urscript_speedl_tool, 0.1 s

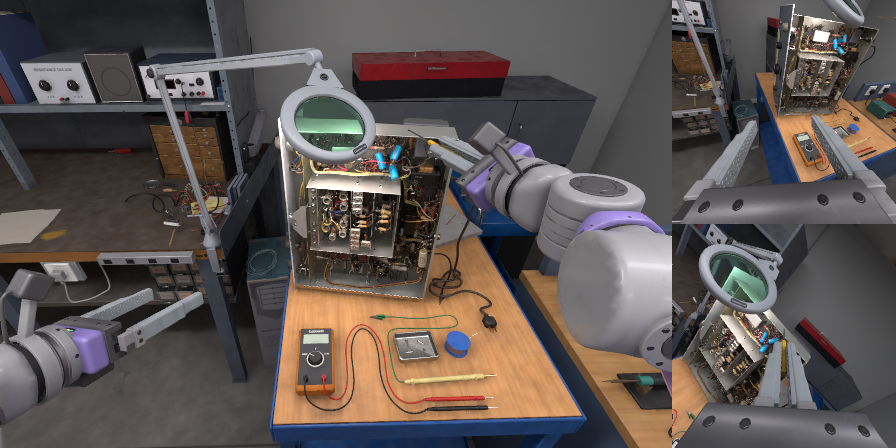R 159 208 486, -29 11 95, 75 -60 30, 7. L -233 364 329, 35 37 86, 93 -22 -28, 80. Camera 1624, 0 58 81, 100 0 0

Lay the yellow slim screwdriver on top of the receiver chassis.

speedl(in_tool([-0.015, 0.092, 0.108, 0.69, 0.34, 0.76]), a=5) # right
rq_move(254) # right
speedl(in_tool([0.000, 0.000, 0.000, 0.00, 0.00, 0.00]), a=5) # left
rq_move(0) # left
